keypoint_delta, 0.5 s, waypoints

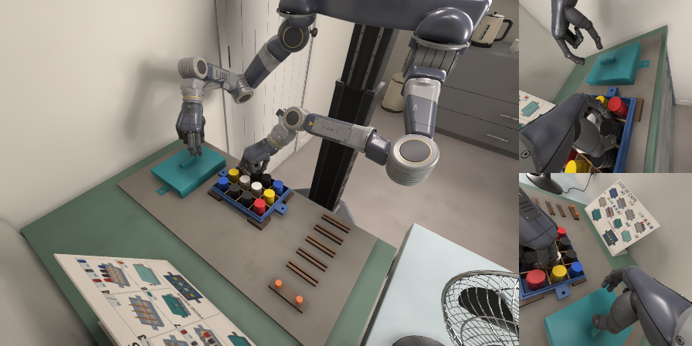R -186 505 644, 0 100 0, -5 0 -100, 52, tips 15 13 124, 24 80 125, 6 80 126, -10 40 66, -21 39 60. L -4 581 609, -3 100 -1, 99 3 11, 27, tips 15 -25 124, 24 -67 125, 6 -67 126, -10 -43 56, -22 -42 51. Base. Camera 656, 1 70 72, 100 -2 0

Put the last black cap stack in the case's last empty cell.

R463517503546497470522495498t500506500i500494500m500493499r500500500l500500500 L499500500506499501495499500t500503500i500497501m500497500r500500500l500500500 B500500500
